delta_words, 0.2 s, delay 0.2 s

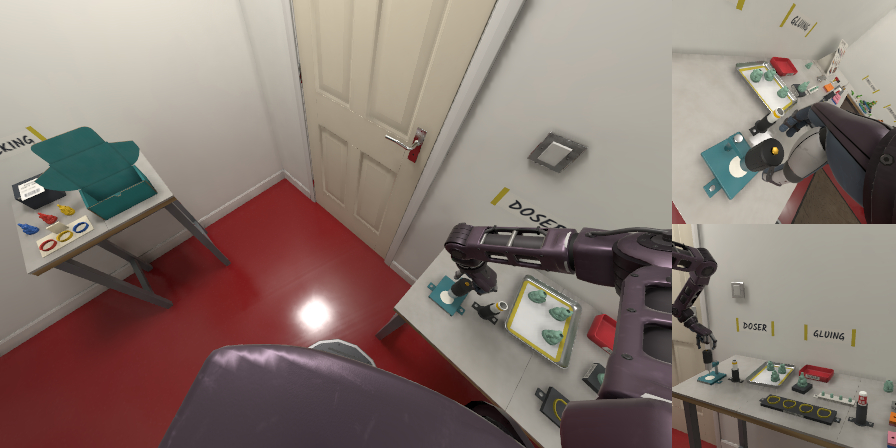R 375 616 208, 0 100 0, 90 0 -44, 54, tips 12 6 105, 20 73 106, 5 73 105, -8 33 55, -18 33 50. Base. Camera 785, 0 84 55, 100 0 0

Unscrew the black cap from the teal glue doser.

R down 31 cw 13 close 1t500500500i500501500r500500500l500500500 B500500500
